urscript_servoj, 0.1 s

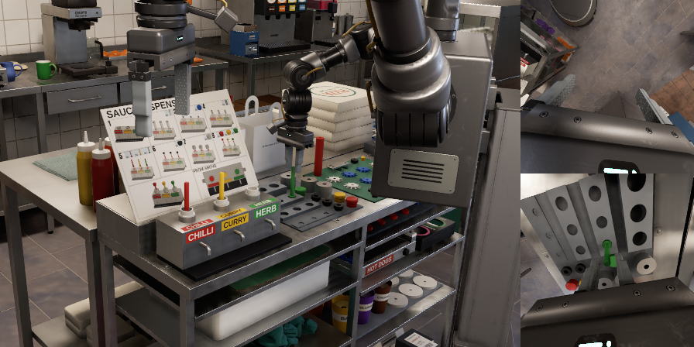R joints 95 65 -122 98 -62 -1 -119, 443 -508 110, 0 0 -100, 87 -49 0, 29. L joints -6 142 9 103 -74 50 117, 387 501 523, 0 0 -100, 0 100 0, 110. Torso joints 923. Base. Camera 23 1252 746, 27 -90 -34, -95 -30 3
servoj([1.6668, 1.1424, -2.1346, 1.7091, -1.0896, -0.0221, -2.0825]) # right
rq_move(189) # right
servoj([-0.0973, 2.4743, 0.1569, 1.7967, -1.2968, 0.8666, 2.0470]) # left
rq_move(0) # left
set_torso([0.923])
set_base([0.000, 0.000, 0.0000])

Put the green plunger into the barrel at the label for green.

servoj([1.6429, 1.1361, -2.1357, 1.6992, -1.0661, -0.0306, -2.0853]) # right
set_base([0.000, 0.000, -0.0002])
